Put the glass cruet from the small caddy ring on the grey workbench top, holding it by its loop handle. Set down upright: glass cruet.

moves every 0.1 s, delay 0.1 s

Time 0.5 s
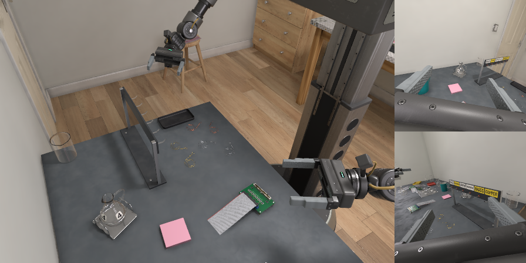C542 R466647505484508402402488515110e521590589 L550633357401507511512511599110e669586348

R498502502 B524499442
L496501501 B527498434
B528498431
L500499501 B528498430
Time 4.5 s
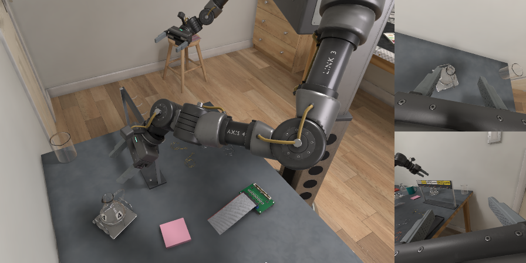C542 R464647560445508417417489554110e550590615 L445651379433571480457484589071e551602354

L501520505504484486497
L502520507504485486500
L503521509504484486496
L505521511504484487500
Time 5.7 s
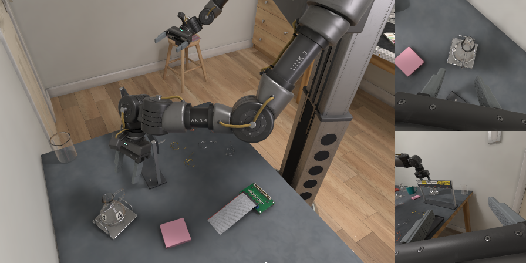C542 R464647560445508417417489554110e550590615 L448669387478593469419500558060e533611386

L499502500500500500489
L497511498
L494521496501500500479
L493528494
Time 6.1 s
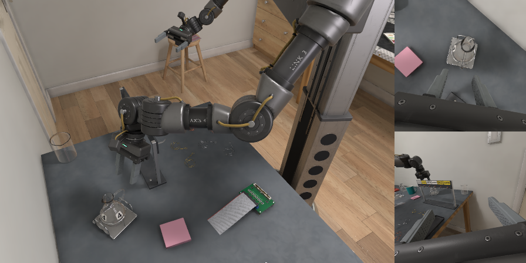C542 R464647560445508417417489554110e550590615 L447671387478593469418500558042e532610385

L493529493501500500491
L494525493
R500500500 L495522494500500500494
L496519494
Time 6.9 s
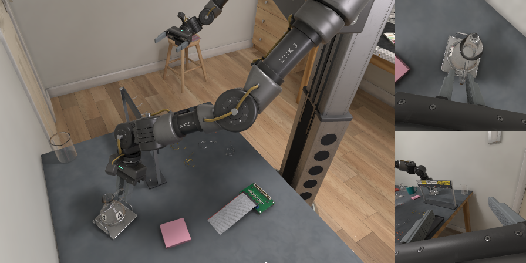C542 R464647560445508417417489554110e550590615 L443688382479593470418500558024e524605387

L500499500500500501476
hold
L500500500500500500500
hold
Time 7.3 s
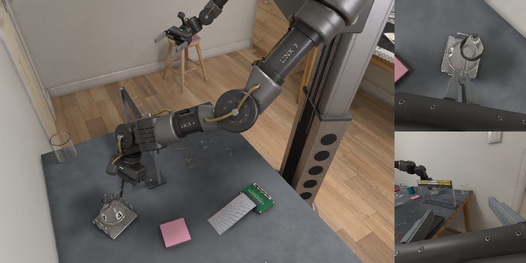C542 R464647560445508417417489554110e550590615 L443687382478593470418499558006e525605387

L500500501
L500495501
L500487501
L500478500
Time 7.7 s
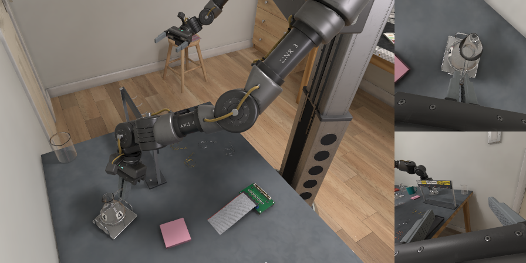C542 R464647560445508417417489554110e550590615 L443686383478593470418500558006e525605387

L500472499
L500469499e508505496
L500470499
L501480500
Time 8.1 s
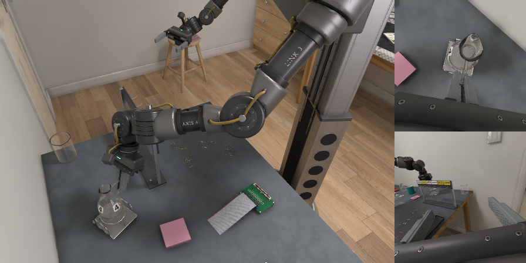C542 R464647560445508417417489554110e550590615 L443676383478593470418500558006e527607384

hold
hold
hold
L507499489501500499500
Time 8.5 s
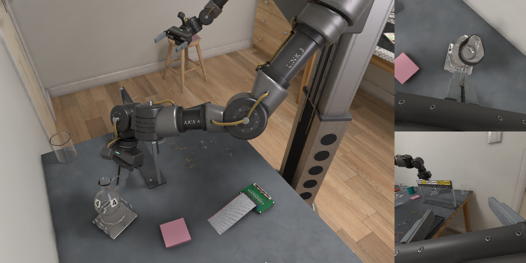C542 R464647560445508417417489554110e550590615 L443672382479593470418500558006e529608384

L516499478503500498500
L526500465505500496500
L530501460506500496500
L532502456506500495500
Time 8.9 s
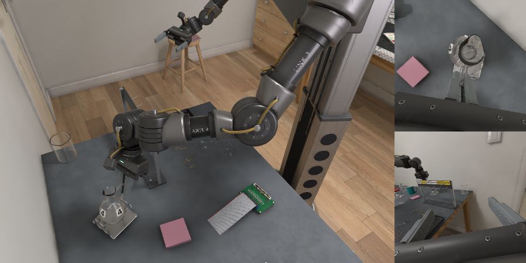C542 R464647560445508417417489554110e550590615 L450672373482595475419500558006e533609381

L530504457506500495500
L524513467505500496500
L517523478503500497500
L508530489
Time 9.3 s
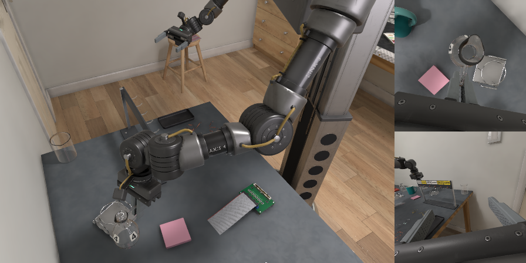C542 R464647560445508417417489554110e550590615 L461676359487598483419500558006e539611376

L503531496
L500524500
L500516500
L500509500
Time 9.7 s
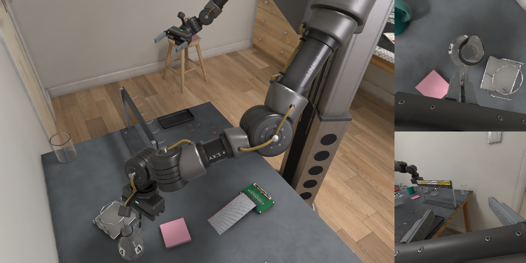C542 R464647560445508417417489554110e550590615 L462687357488598483419501558006e539609374

L500507500
hold
L500501500
hold
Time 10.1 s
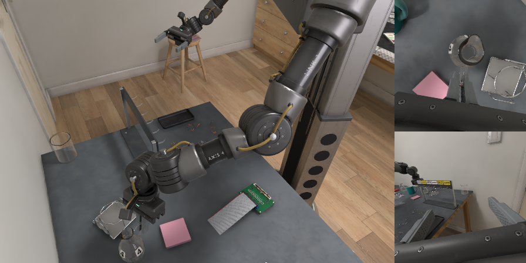C542 R464647560445508417417489554110e550590615 L462689356488598483419500558006e538609374

hold
L501500500500500500524
hold
hold
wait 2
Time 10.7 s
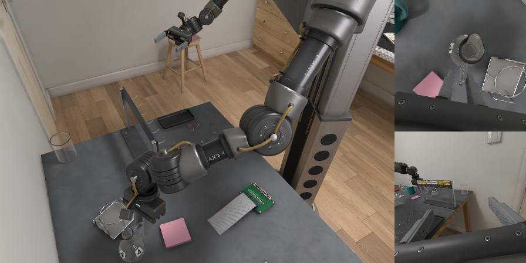C542 R464647560445508417417489554110e550590615 L462689356488598483419500558030e539609373

hold
L502495504501500500513
L505487509e510508506
L509479513499500501514
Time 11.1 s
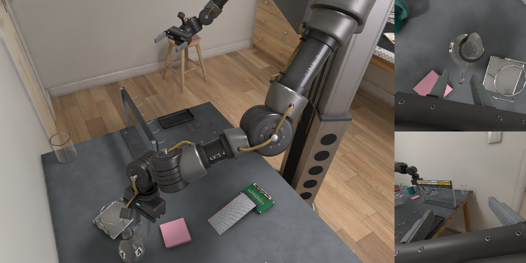C542 R464647560445508417417489554110e550590615 L463688357488598483419500558043e539609374

L512473514496501503500
L514469513493503505511
L515468511490505508500
L515467511487506510510
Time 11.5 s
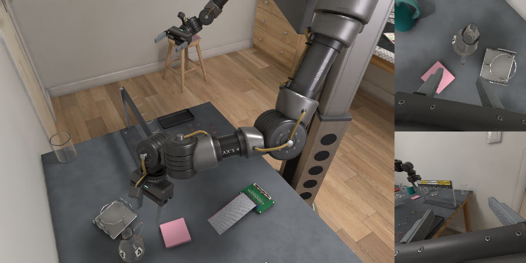C542 R464647560445508417417489554110e550590615 L467679362484596479420500559068e548615376

L515467511486507511500
L514468511487506511508
L513472510489506510500
L510480507492504507500
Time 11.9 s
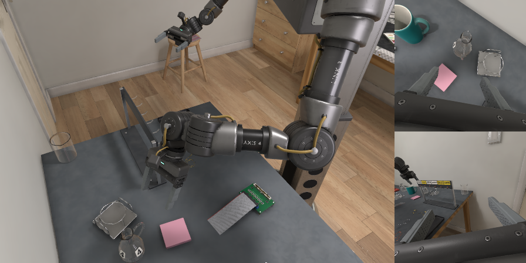C542 R464647560445508417417489554110e550590615 L472666366468588464425500566086e562615368

L505491504
L501498501499501501500
hold
hold
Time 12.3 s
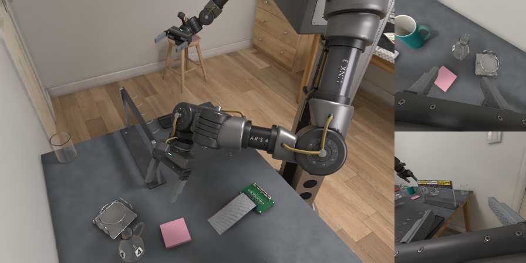C542 R464647560445508417417489554110e550590615 L475661368461583460427500569086e565611360

hold
hold
hold
hold
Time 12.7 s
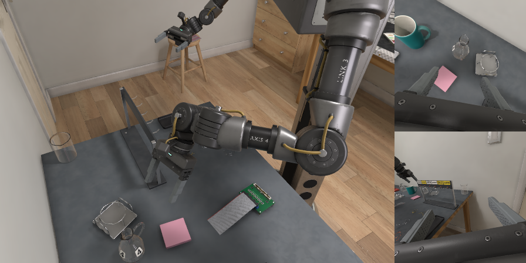C542 R464647560445508417417489554110e550590615 L475661368461583460428500569086e565611360

hold
hold
hold
hold
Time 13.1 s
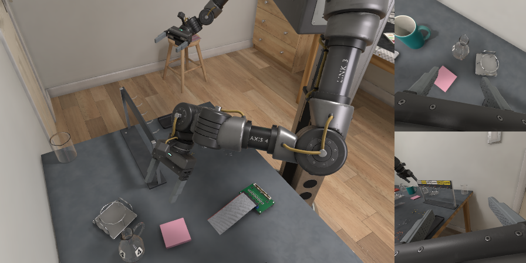C542 R464647560445508417417489554110e550590615 L475661368461583460428500569086e565611360

done
